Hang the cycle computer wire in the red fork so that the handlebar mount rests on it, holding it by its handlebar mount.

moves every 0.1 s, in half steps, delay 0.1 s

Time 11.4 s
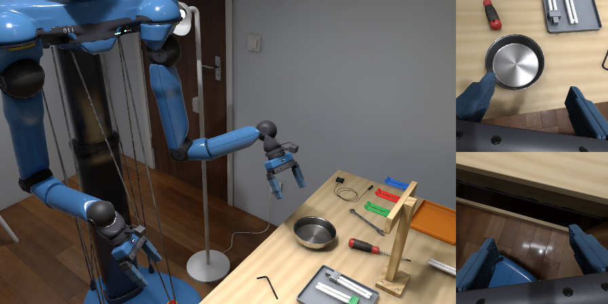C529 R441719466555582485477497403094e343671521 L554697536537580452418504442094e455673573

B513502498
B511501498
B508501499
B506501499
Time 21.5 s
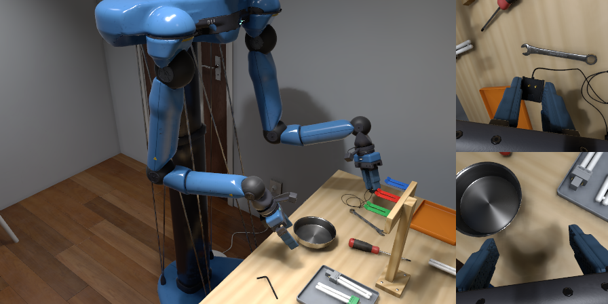C529 R550719505557582500503497400094e442671533 L631704552525589461471545584029e544671604

L473440432510526476500
L470438436510526476500
L465434437510526476500
L461430438510526476500
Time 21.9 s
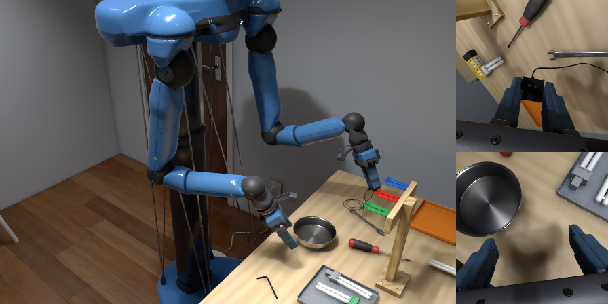C529 R550719505557582500503497400094e442671533 L624691537535585461497542590029e542671601

L456426441510526476500
L454426442509526478500
L451426444509526478500
L451426446510524476500
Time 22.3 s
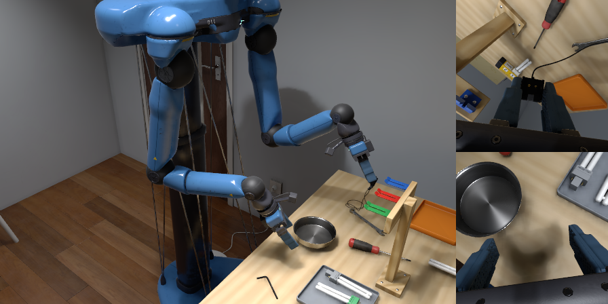C529 R550719505557582500504497400094e442671533 L615675524543581459523534591029e542671596

L451428447510524476500
L453436448510524476500
L458444449510524474500
L466454453511522472500
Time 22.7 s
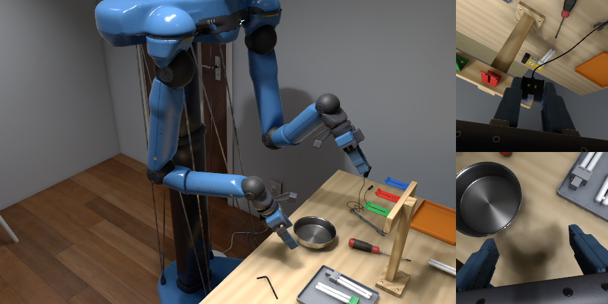C529 R550719505557582500504497400094e442671533 L603659512550575456545521587029e542669588

L472464454511520472500
L480480461508516475500
L489490467503512480500
L494496482
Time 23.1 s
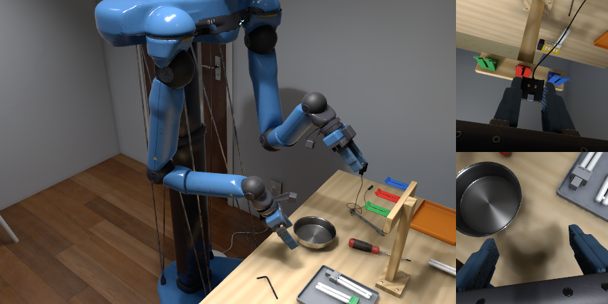C529 R550719505557582500504497400094e442671533 L597651502558567454560503580029e540668583

hold
L500500500500500500500
hold
hold
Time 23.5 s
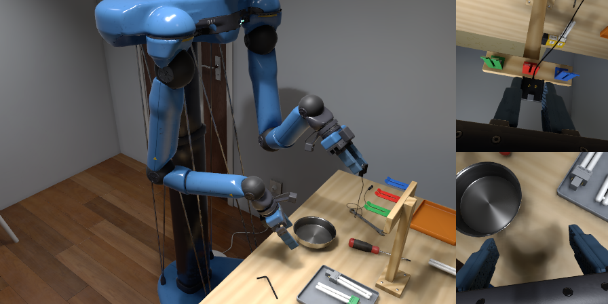C529 R550719505557582500504497400094e442671533 L596651500560564452562500578029e539668582

hold
hold
hold
hold
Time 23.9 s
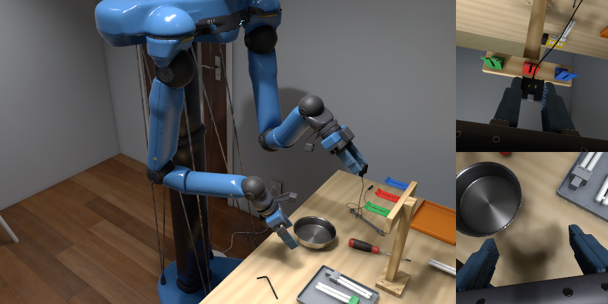C529 R550719505557582500504497400094e442671533 L596651500560564452562500578029e539668582

hold
hold
hold
hold
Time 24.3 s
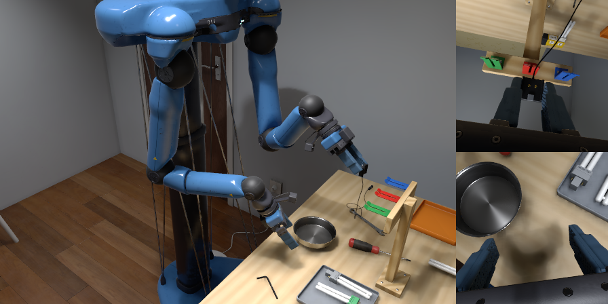C529 R550719505557582500504497400094e442671533 L596651500560564452562500578029e539668582

hold
hold
hold
L507508496
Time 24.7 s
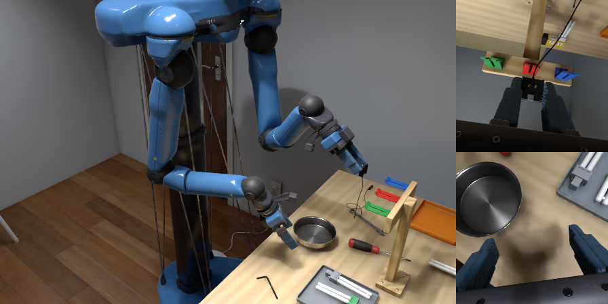C529 R550719505557582500504497400094e442671533 L596651500560564452562500578029e539668582

L513516489
L518522486
L521524482
L525520481
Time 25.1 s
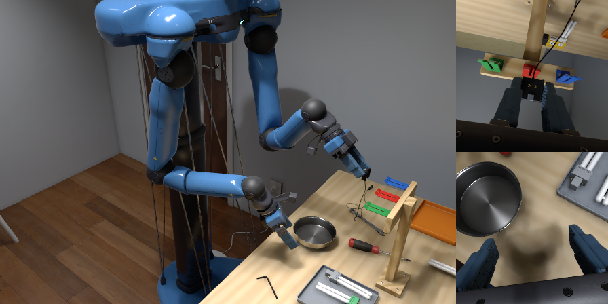C529 R550719505557582500504497400094e442671533 L598654498560564452562500578029e540668582

L527512480
L528506478
L528502478
L528500478
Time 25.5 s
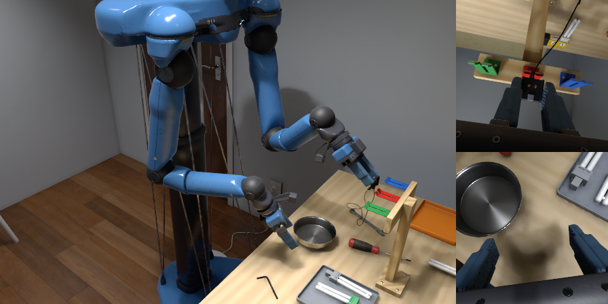C529 R550719505557582500504497400094e442671533 L604658493560564452562500578029e542667580

L527500480
L524500483
L520504486
L514510491
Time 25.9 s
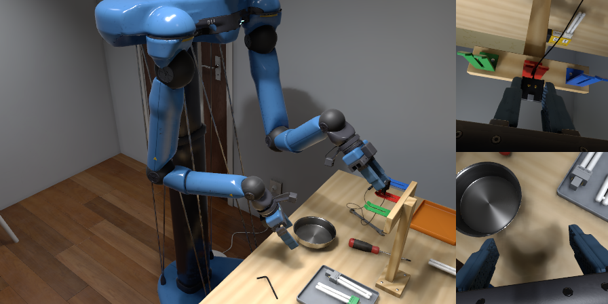C529 R550719505557582500504497400094e442671533 L610658488560564452562500578029e545664576

L508512494
L503512497
L500510500
hold
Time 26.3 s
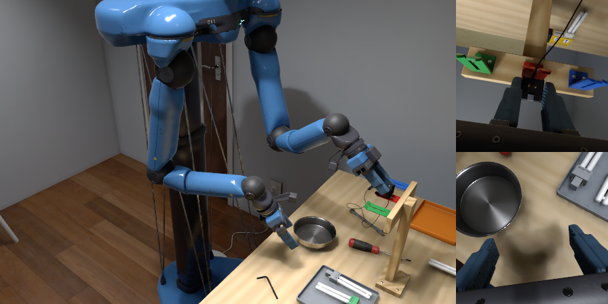C529 R550719505557582500504497400094e442671533 L612660486560564452562500578029e546664575

hold
hold
L500500500500500500523
hold
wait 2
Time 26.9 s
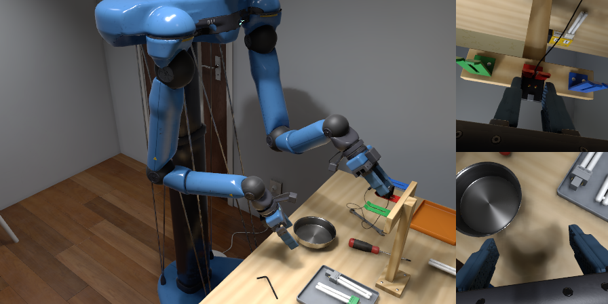C529 R550719505557582500504497400094e442671533 L612661486560564452562500578029e546664576

hold
hold
L495494503500500500533
L485488511
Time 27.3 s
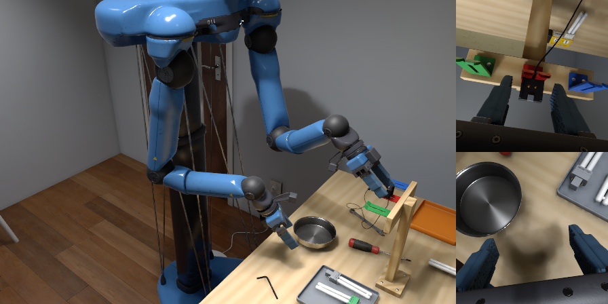C529 R550719505557582500504497400094e442671533 L612661486560564452562500578052e546664576

L472478522
L458466531
L451460536
L450460538
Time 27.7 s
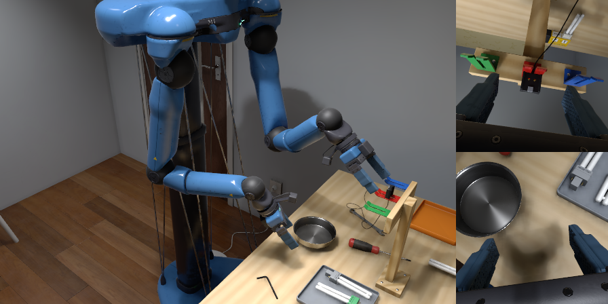C529 R551719505557582500504497400094e442671533 L606656491560564452562500578085e543666578

L455464537
L460470532
L473478520
L488490507502500500500
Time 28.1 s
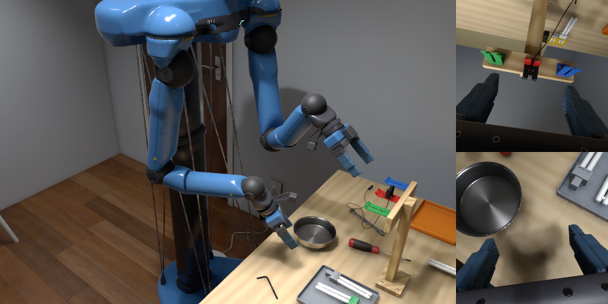C529 R550719505557582500504497400094e442671533 L596648499560564452562501578085e540667580

hold
hold
hold
hold
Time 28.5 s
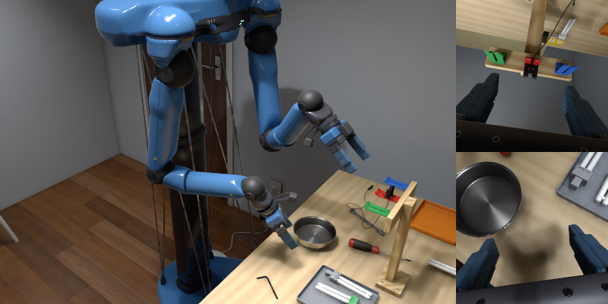C529 R550719505557582500504497400094e442671533 L595647500560564452562500578085e540667580

hold
hold
hold
hold
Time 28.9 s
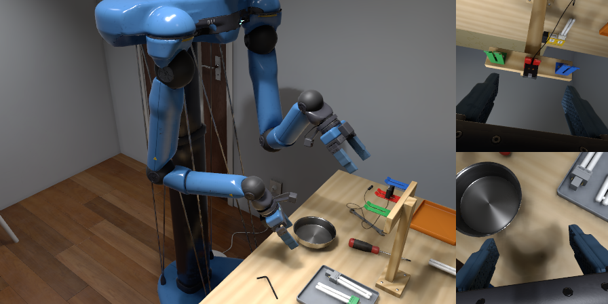C529 R550719505557582500504497400094e442671533 L595647500560564452562500578085e540667580

hold
hold
hold
hold
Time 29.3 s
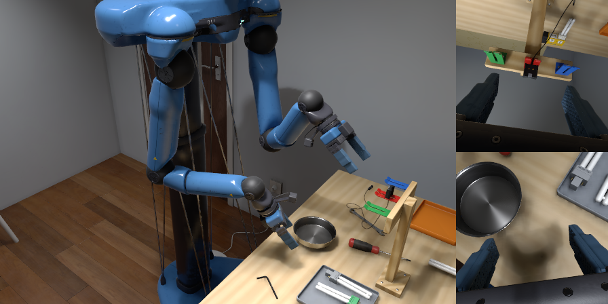C529 R550719505557582500504497400094e442671533 L595647500560564452562500578085e540667580

done
